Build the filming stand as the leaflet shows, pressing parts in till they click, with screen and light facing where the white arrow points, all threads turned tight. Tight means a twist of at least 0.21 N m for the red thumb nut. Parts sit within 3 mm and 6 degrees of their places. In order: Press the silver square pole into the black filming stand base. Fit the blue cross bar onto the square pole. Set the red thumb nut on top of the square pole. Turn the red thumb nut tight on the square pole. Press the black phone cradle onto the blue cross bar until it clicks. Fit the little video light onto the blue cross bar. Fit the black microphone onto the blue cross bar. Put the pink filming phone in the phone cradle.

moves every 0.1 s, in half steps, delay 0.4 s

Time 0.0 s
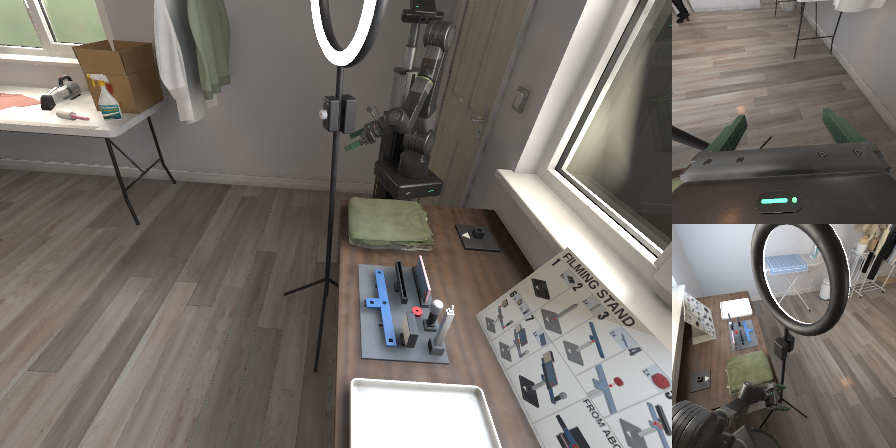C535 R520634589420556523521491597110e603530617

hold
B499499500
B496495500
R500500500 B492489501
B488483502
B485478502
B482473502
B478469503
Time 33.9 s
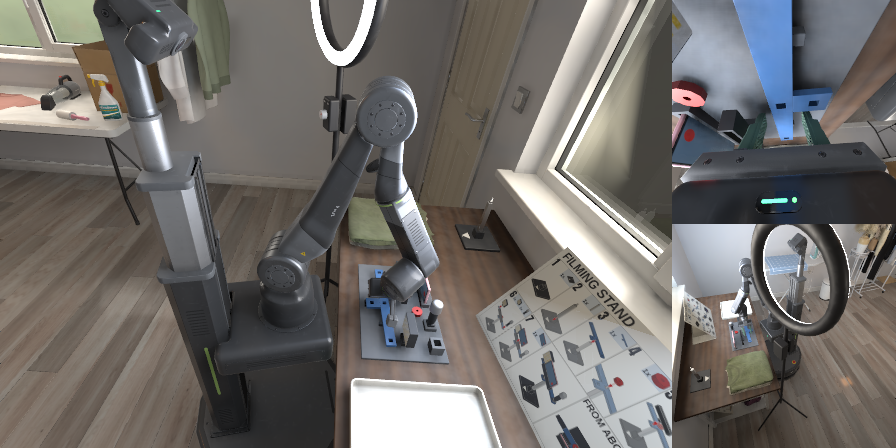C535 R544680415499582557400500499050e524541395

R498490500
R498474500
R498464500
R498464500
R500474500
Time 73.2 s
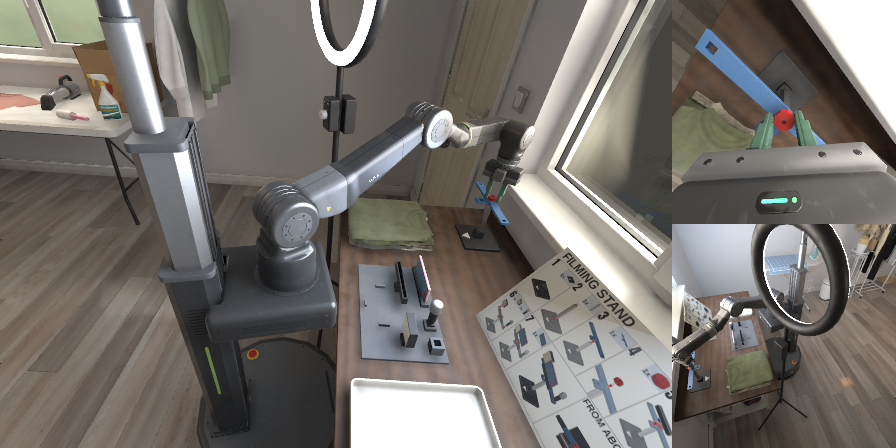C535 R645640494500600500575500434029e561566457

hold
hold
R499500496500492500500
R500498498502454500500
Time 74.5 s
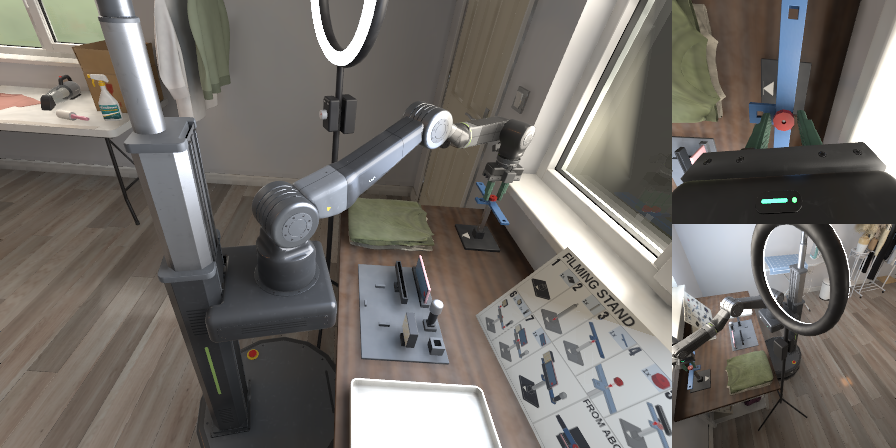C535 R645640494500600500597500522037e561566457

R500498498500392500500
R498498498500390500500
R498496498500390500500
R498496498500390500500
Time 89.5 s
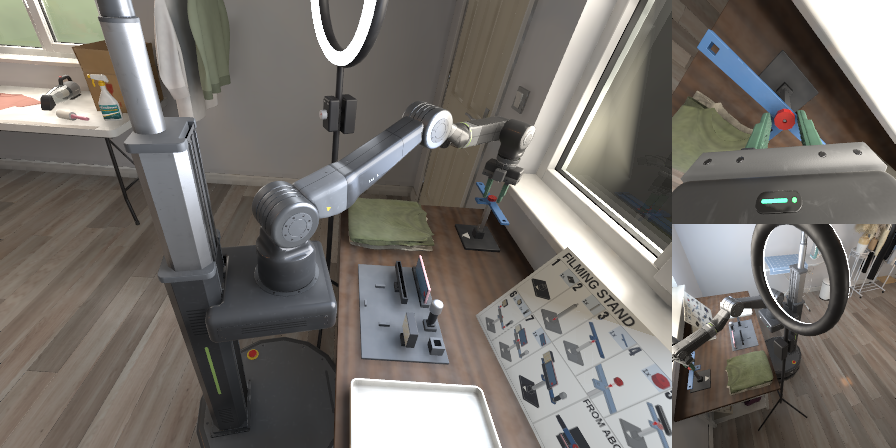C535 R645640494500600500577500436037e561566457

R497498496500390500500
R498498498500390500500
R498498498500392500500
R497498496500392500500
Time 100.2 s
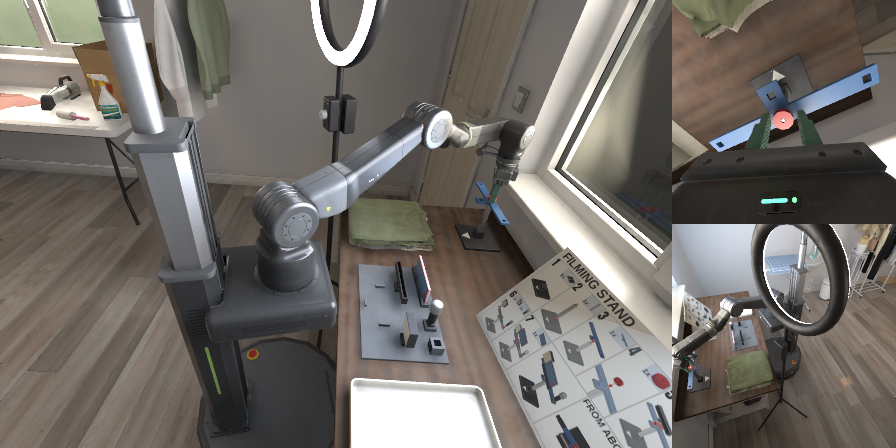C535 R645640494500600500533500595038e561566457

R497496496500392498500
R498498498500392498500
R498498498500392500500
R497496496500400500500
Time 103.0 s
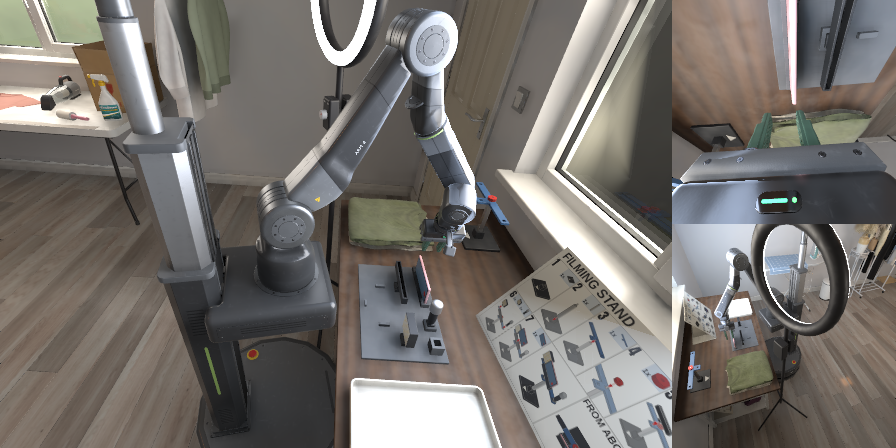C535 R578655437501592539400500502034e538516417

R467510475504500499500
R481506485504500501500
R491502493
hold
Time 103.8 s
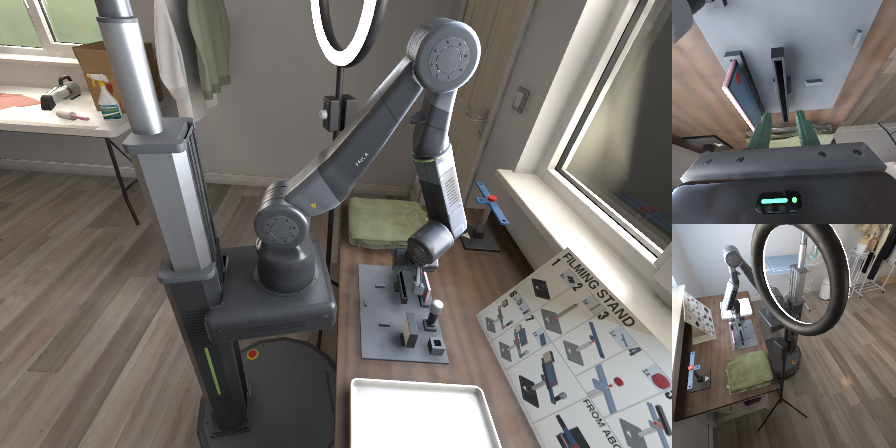C535 R559661421501586550400500503034e543518401

R498500500
R498500502
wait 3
R499516504
R499534508500498498500
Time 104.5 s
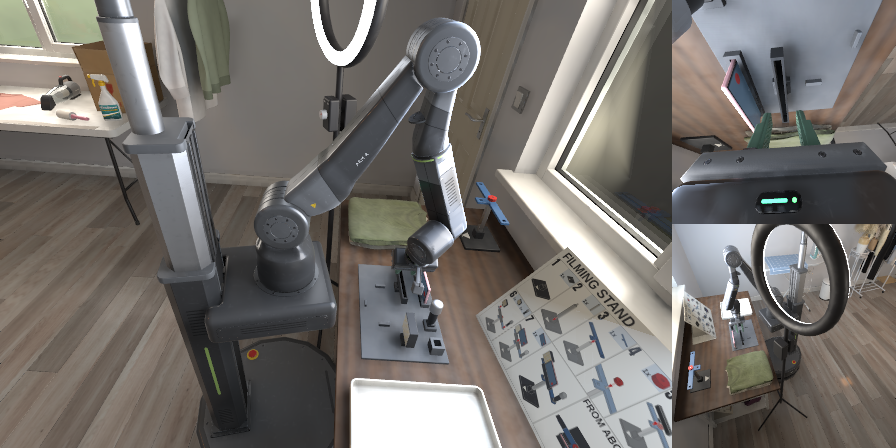C535 R559662421501586550400500503034e543518401

R500544512
R500544512
R500536510
R499524506
R496512503498500500500
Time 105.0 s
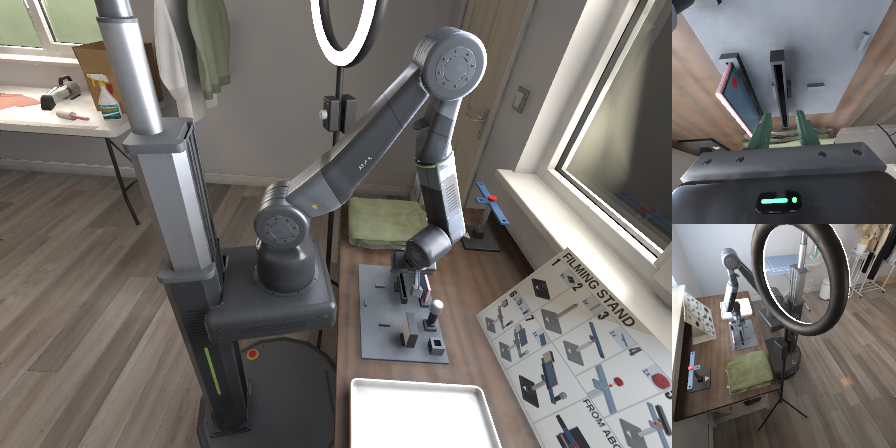C535 R559666422501586550400500502034e547521401

hold
hold
R498498500500500500466
hold
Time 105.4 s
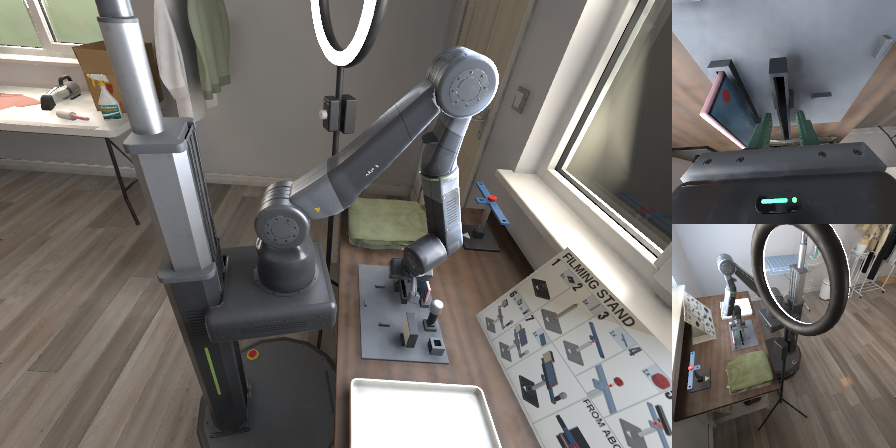C535 R559674424501587550400500502034e555528402

hold
hold
hold
hold
R498496500
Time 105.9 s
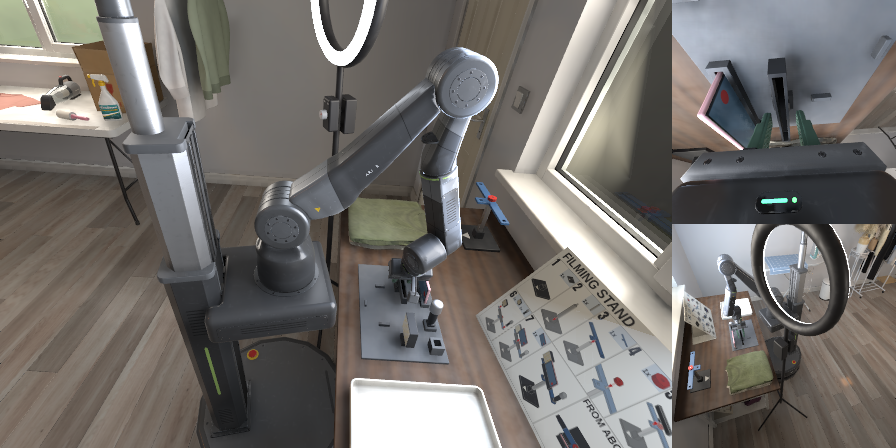C535 R559674424501587549400500502033e555529402

R498484500
R498470500
R498466498
R498470500
R500482500
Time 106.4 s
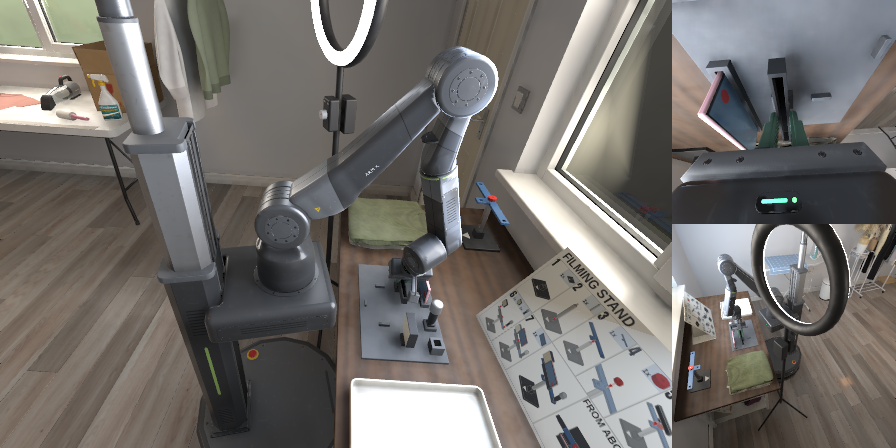C535 R559673424501587549400500502015e555528403

hold
hold
hold
R507488515
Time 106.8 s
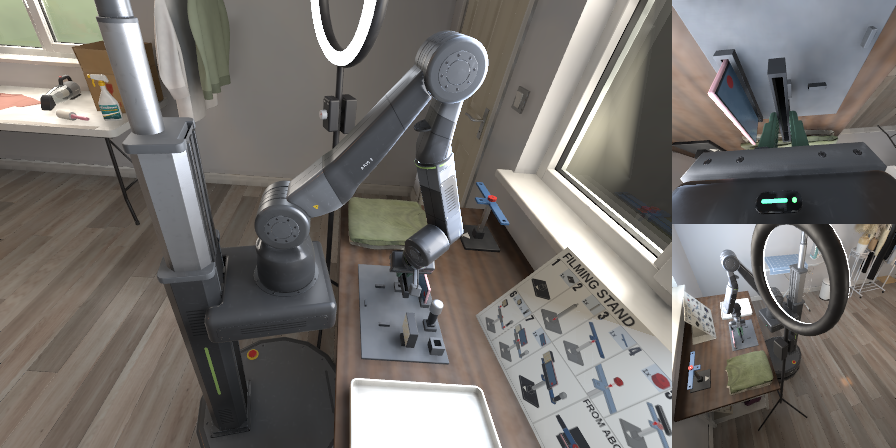C535 R559667424501587549400500502015e549523403

R515476532
R524464547
R532458558
R543454566
R552454570
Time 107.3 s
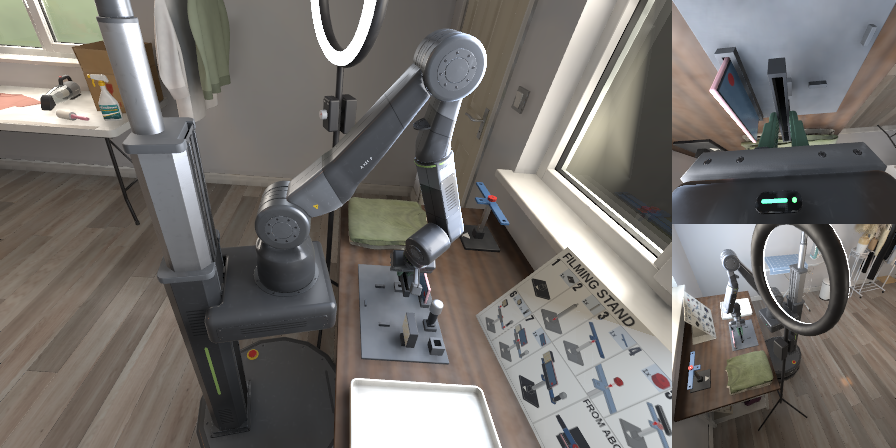C535 R560666425501587550400500502015e547521404

R559456571502502500500
R562460569
R566462566
R566462566
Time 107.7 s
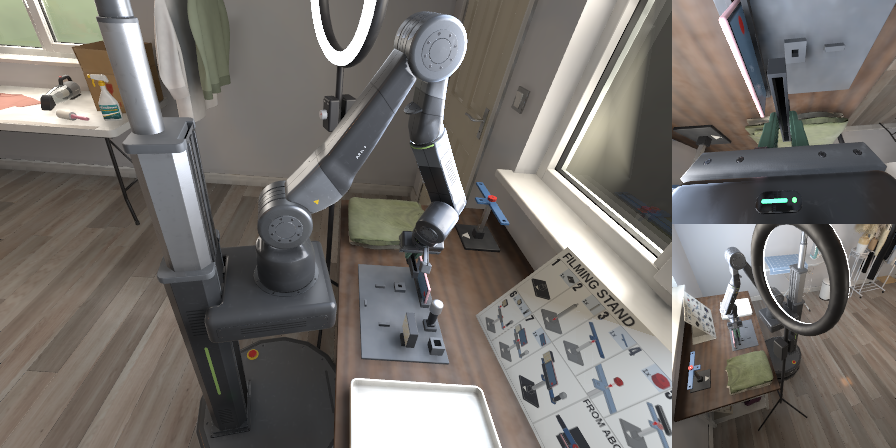C535 R567657437501587549400500502015e540516413

R566464566
R566464566
R568466566
R570466565
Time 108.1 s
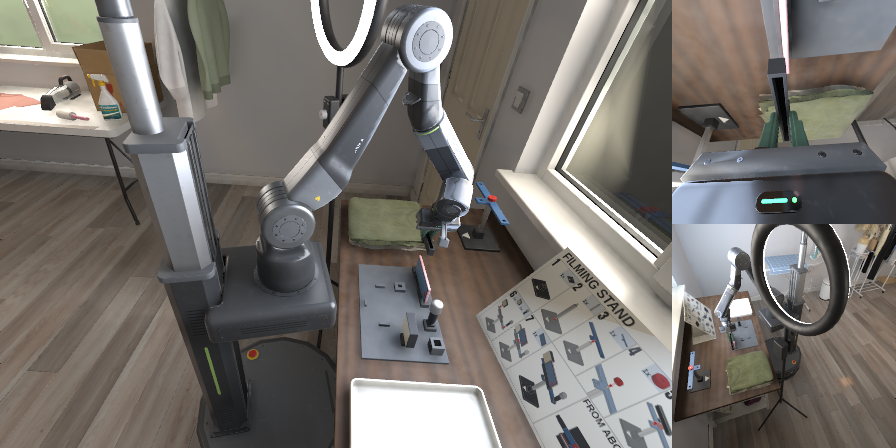C535 R581649452501587550400500503015e536515420

R569468563500502498500
R571468563
R571468561
R573470561
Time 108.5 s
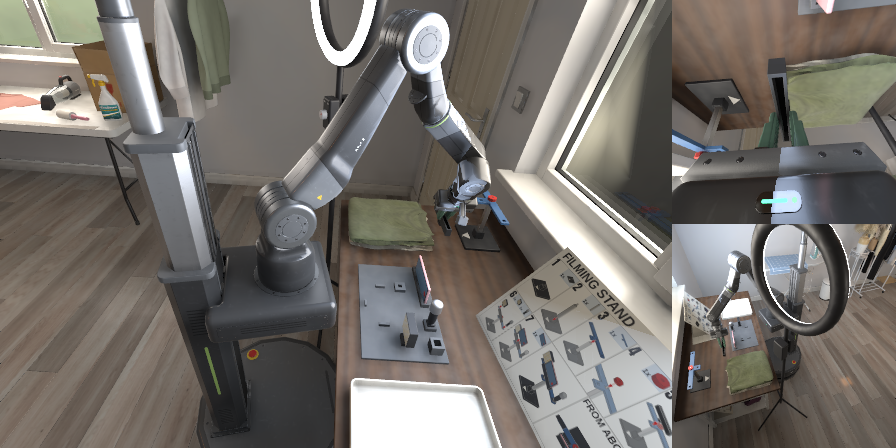C535 R596641467501587550400499503015e537517427

R570472557
R563476552
R552480542
R540484532
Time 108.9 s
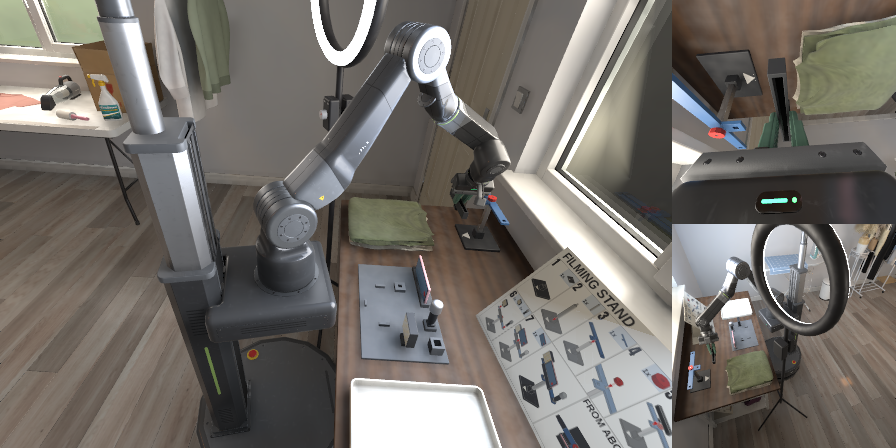C535 R611635481502587549400500504015e541523433

R526488520
R516492511
R507494505502502500500
hold
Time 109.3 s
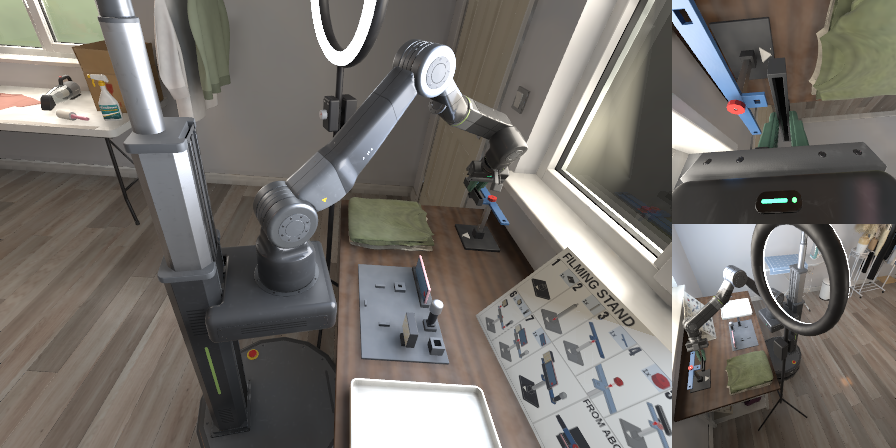C535 R625630493502587549400500504015e547531439

hold
hold
hold
R497498496
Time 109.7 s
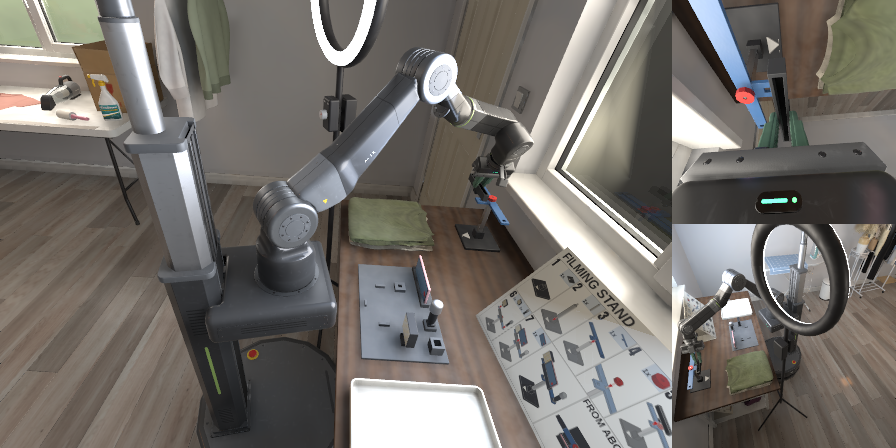C535 R630628496502587549400500504015e549534441

hold
R499498496
hold
hold
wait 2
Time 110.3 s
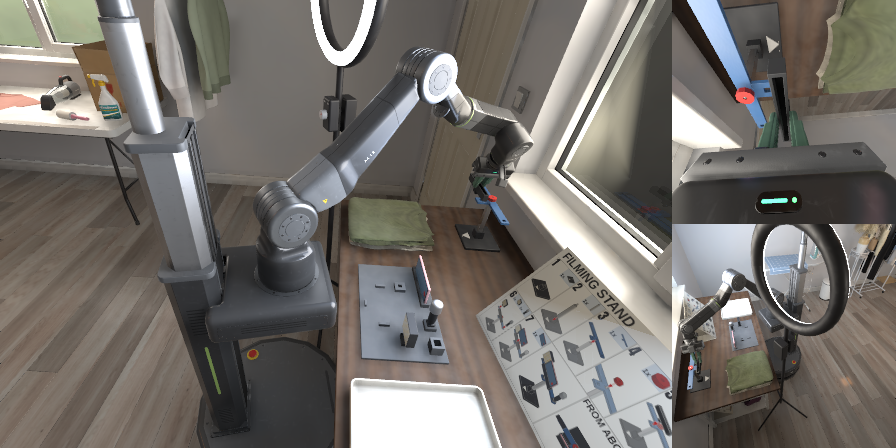C535 R630628496502587550400500504015e549534440

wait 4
R514506498
R530514495
R532520495
R522518496
R508514499
R500514498
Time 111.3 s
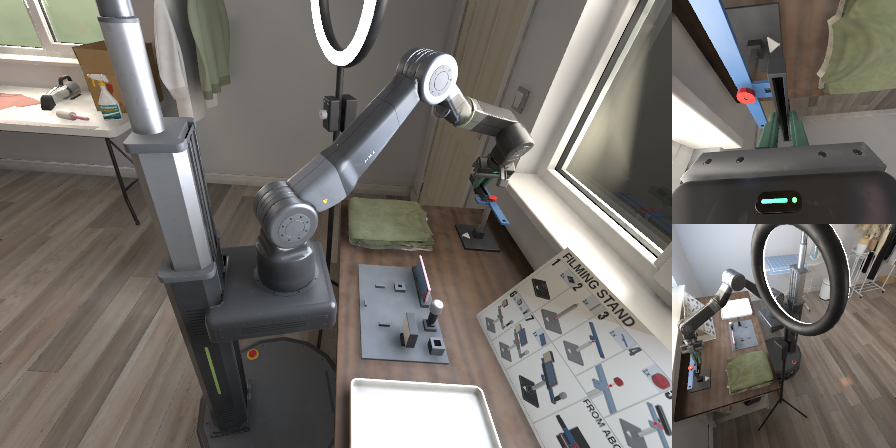C535 R631629496502587550400500504015e550535440

R498512498
R498510498
hold
R500510500
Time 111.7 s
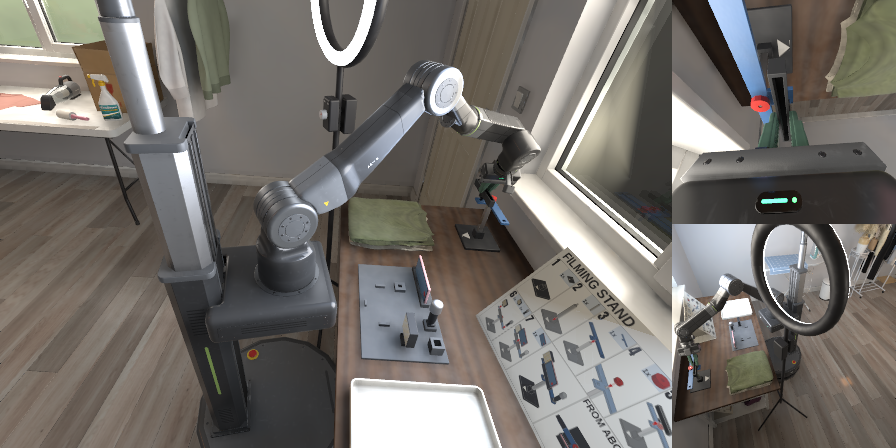C535 R636633495502587550400500504015e555540441

hold
hold
R498508500
R498516500
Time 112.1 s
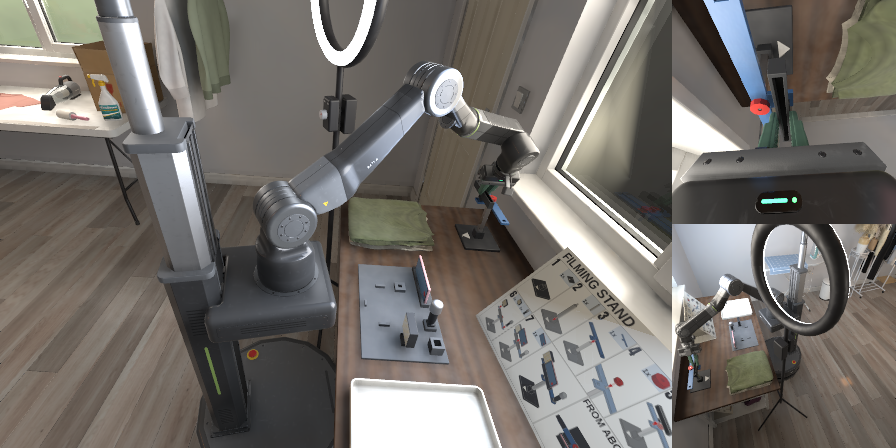C535 R636635495502587550400500505015e555541441

R500522502
R500526502
hold
hold
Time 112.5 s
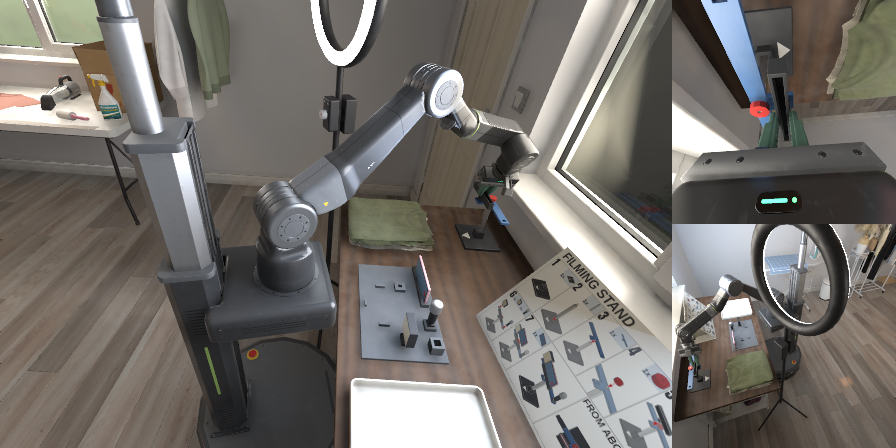C535 R636635495502587550400500504015e555541441

R500514502
R500506500
R500500500
R500496500
hold
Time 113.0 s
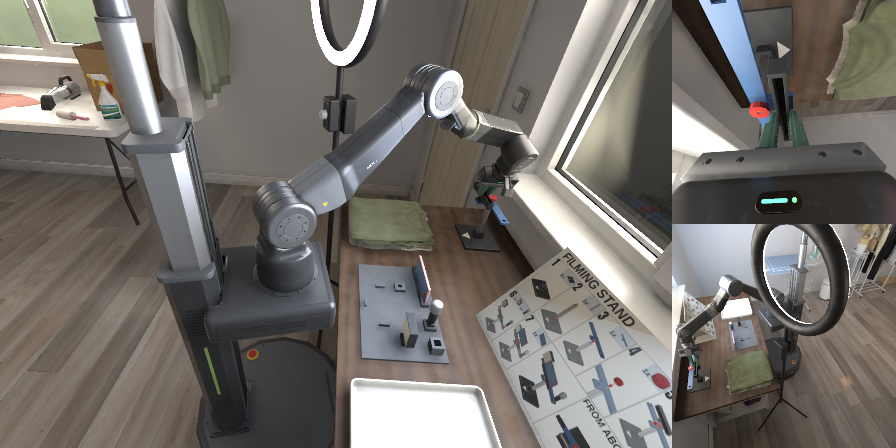C535 R636636495502586550400500504015e556542441

R500494500
hold
hold
R498498498
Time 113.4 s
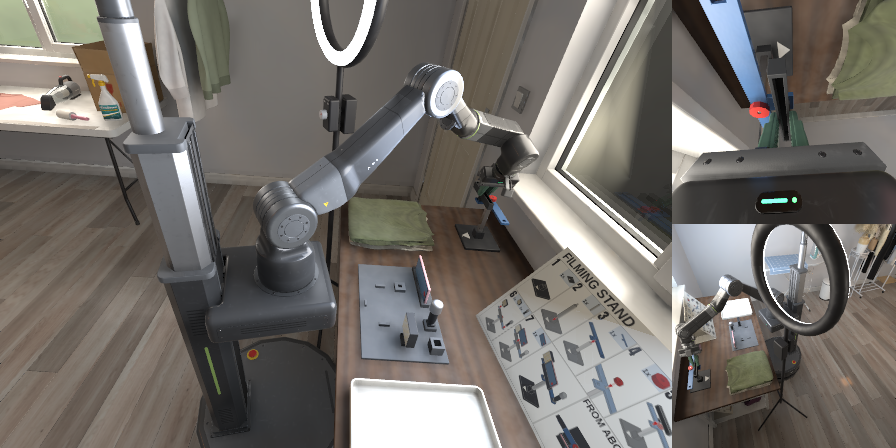C535 R636636495502587550400500504015e555541441

hold
R498498498500500500500
hold
R498498498500500500510
R498498498500500500506
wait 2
R499490496
R499470492
R495454483
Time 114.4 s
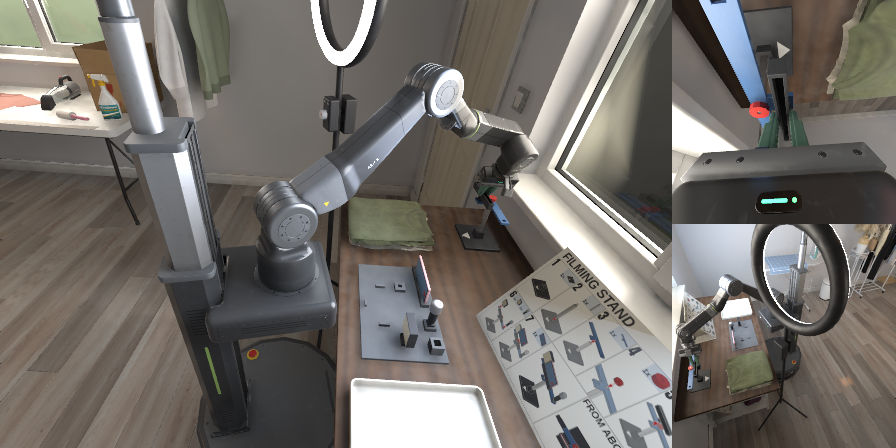C535 R636636495502587550400500504015e555541441

R484450466
R471460448
R458478432502500500500
R448494419504500499523
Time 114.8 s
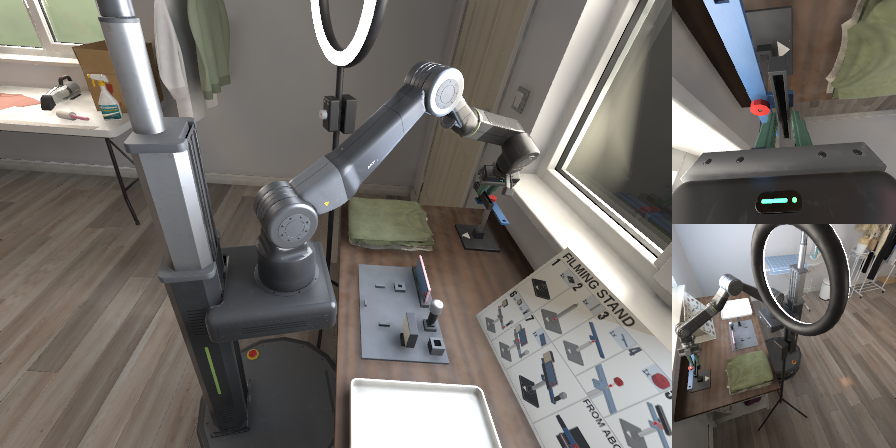C535 R636633495502587550400500504021e555539440

R443502414504500499500
R441504413504500499500
R439508413
R441514413502498502500
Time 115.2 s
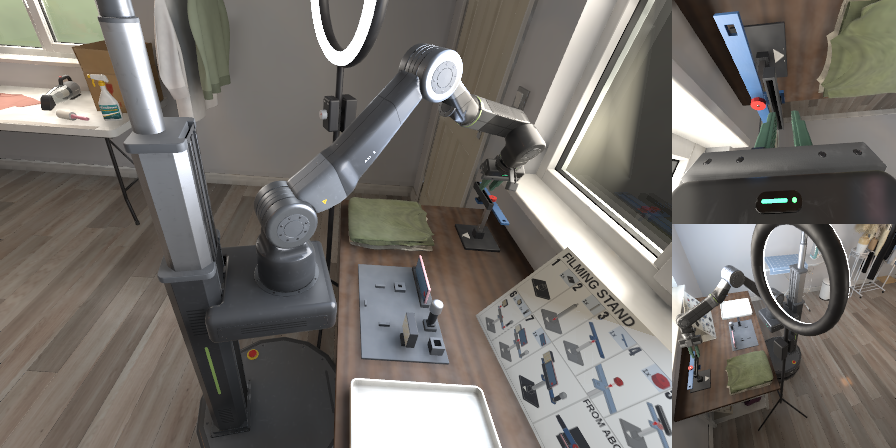C535 R631625485503586551400500504021e549530434

R441518415504498501500
R441522415
R441524415504500499500
R443526416
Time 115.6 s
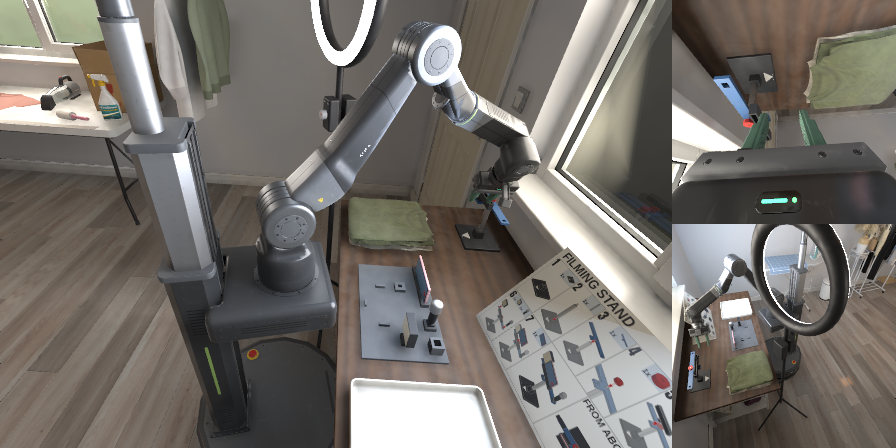C535 R618626466503585553400501505044e542520423

R443526416504498501500
R441528417
R443528416502500500500
R444528418504500499500
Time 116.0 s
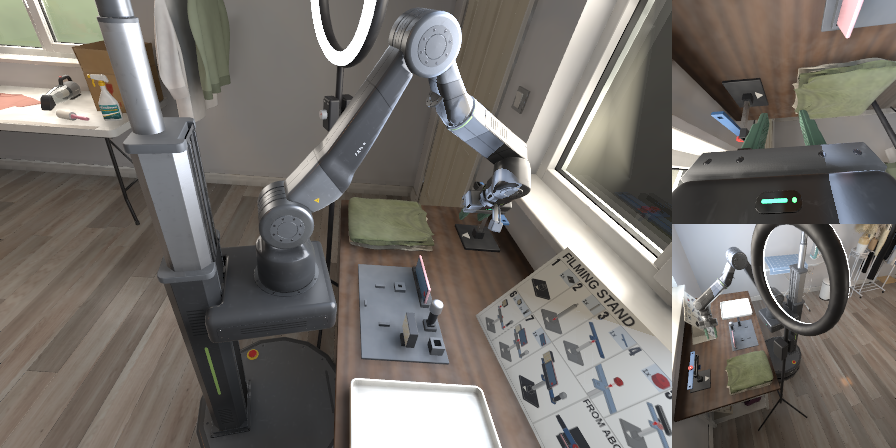C535 R606631447503583556400501504044e538515413

R441526417
R441526417502498502500
R441526417504498501500
R443526416
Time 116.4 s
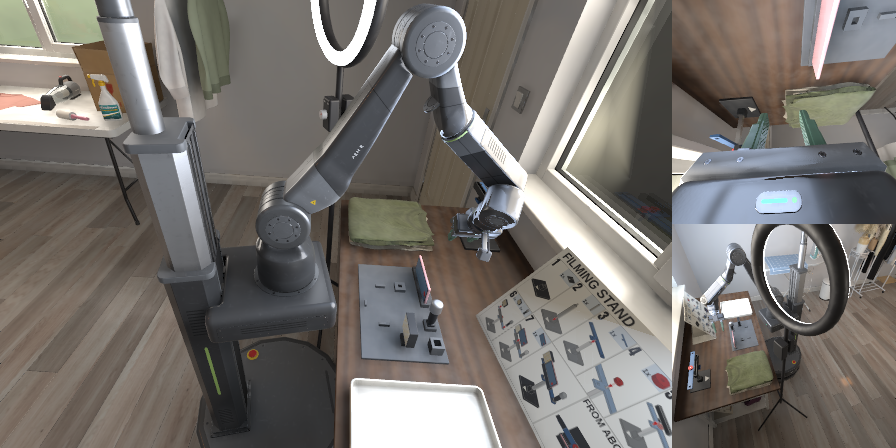C535 R594637429503581558400501504044e537514404

R443524416502500500500
R441524417502500500500
R441524417504500499500
R442522418
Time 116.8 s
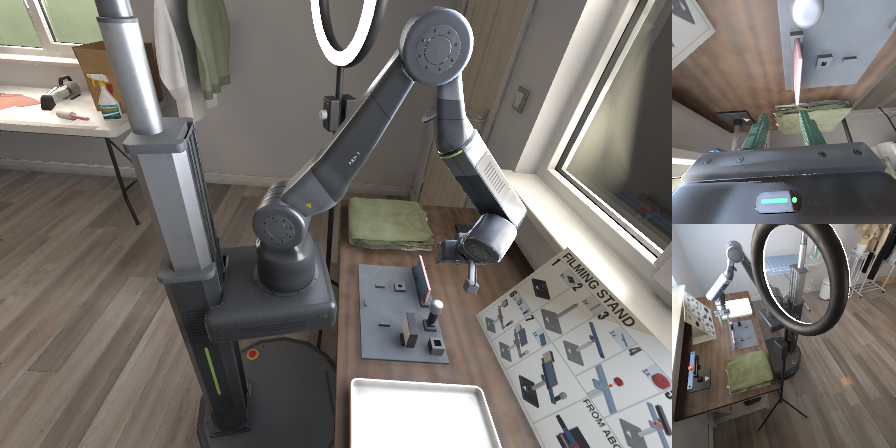C535 R582643411502579561400500503044e538515392

R444520422502498502500
R450518431502498502500
R460514444502500500500
R469510459502500500500
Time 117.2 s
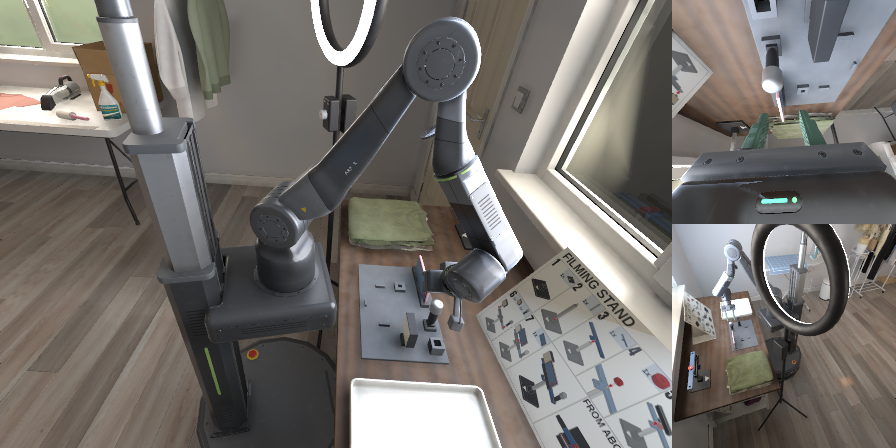C535 R570649392503577563400501503044e538517378

R479506473
R489502486
hold
R498500500
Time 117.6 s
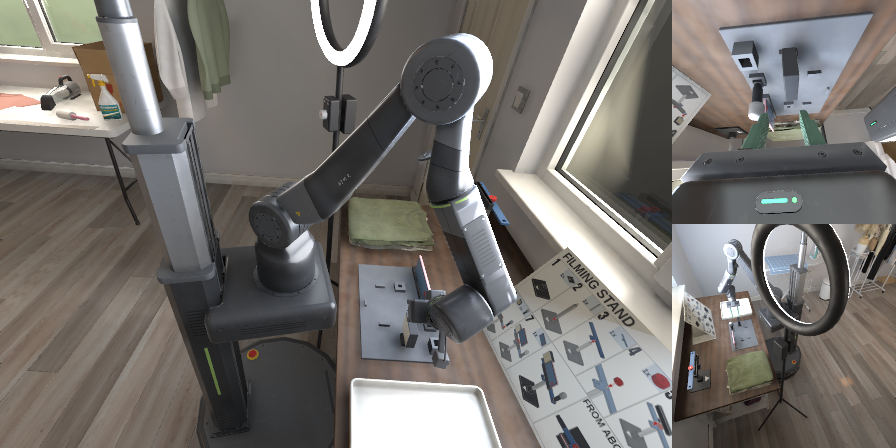C535 R559653376503576565400501503044e537521365

hold
hold
hold
hold
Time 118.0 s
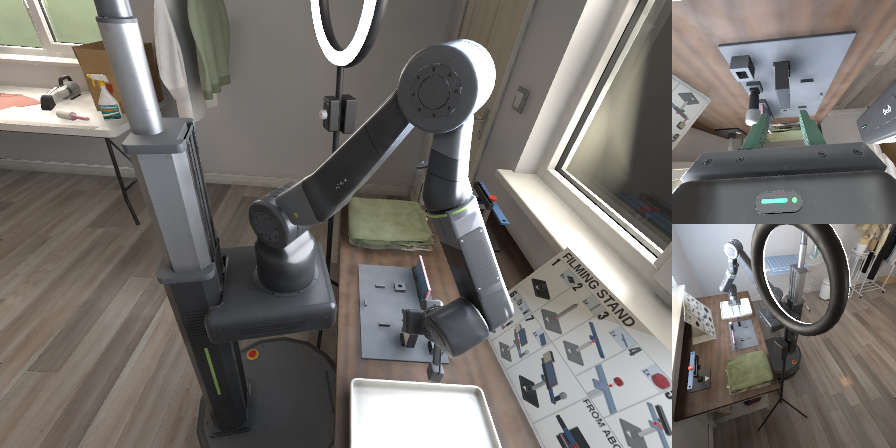C535 R557654372502575566400501503044e536522362

R499500504
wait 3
R497512509
R498526514
R499536516
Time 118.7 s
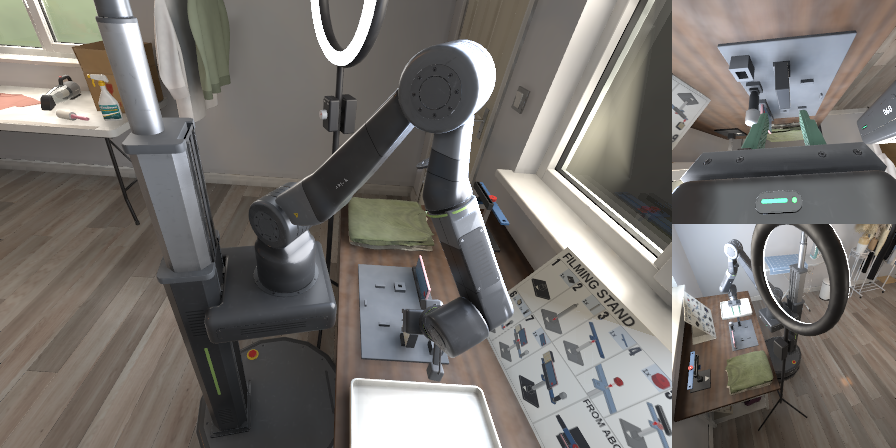C535 R557654373502576565400500503044e536522362

R499540518
R497540519
R499538516
R498528512
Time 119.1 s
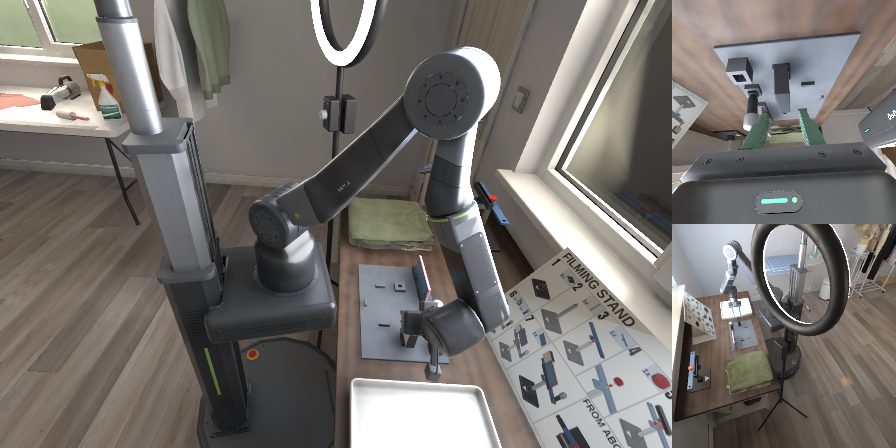C535 R557658374502576566400500503044e538524361

R499518508
R497508505
R498502502
hold
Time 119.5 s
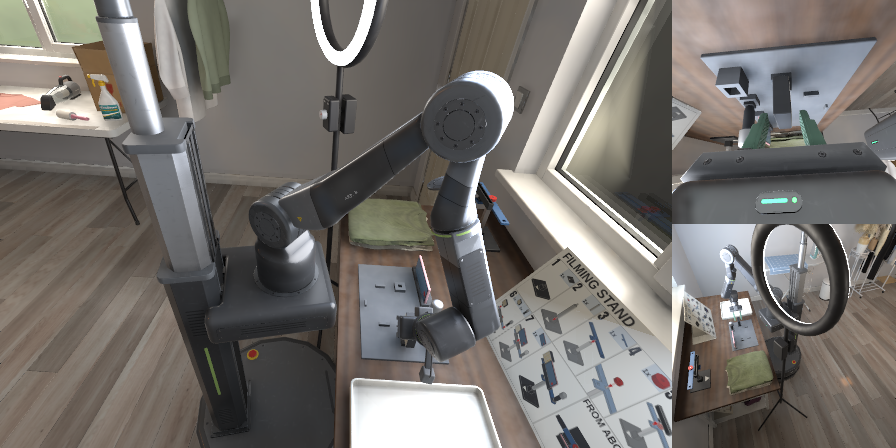C535 R557667378502575566400500503044e545530360

R498498500500500500460
R498498500500500500460
R498498500500500500460
R498500502500500500462
hold
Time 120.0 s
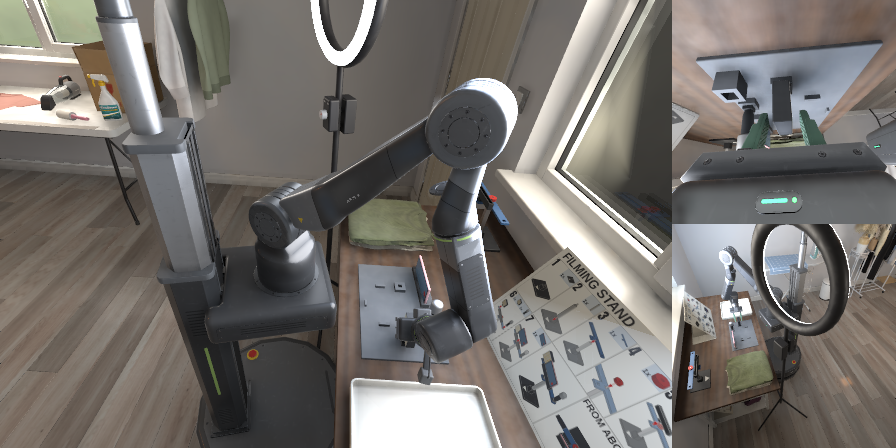C535 R557668379502576566400500503044e547532359

hold
R498496502
R498484502
R498470502
R498466500
R498470500
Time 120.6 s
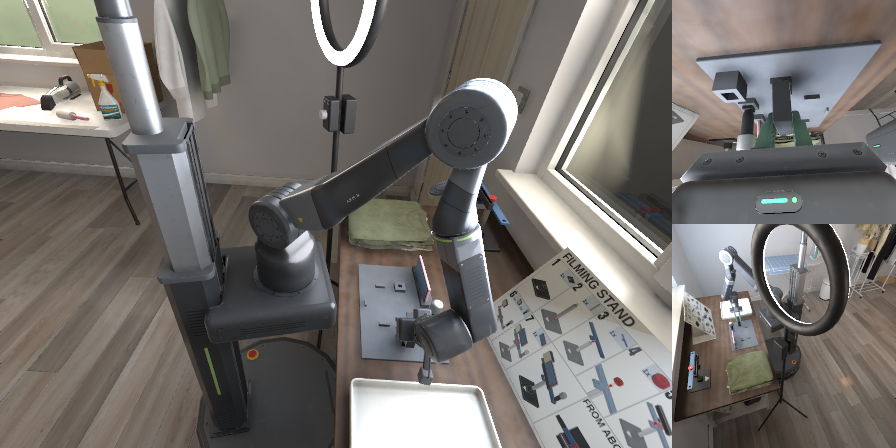C535 R557668378502575566400500503021e547532359

R498482500
hold
hold
hold
